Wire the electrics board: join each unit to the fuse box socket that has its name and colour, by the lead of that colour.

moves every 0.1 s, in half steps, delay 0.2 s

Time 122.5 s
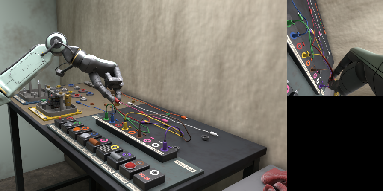C516 R476576503546574451578492562000t518542649i522568651m508553580r487550571e361576477

R498542499e498540499
R500540500e500540500
R500538500e502540501
R500536500e502540501
R500538500e502540501
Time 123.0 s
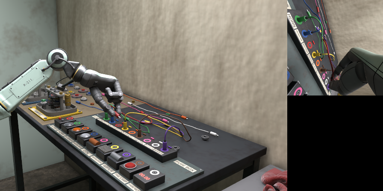C516 R476589503546574451578492562000t518542649i522568651m508553580r487550571e360587477

R500540500e500540500
R500538500e500540500
R500536500e502540501
R500528500e507542504
R500514500e507526504
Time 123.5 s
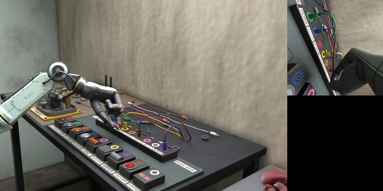C516 R476599503546574451578492562000t518542649i522568651m508553580r487550571e361598477

hold
hold
hold
hold
R500498500502502501500
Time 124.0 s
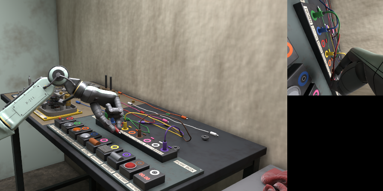C516 R476602503546574451578492562000t518542649i522568651m508553580r487550571e362604477

R503480504509508500500
R504460506517516497500
R504446509523522498500
R504440509527526500500
R505436507528526498500t502508498
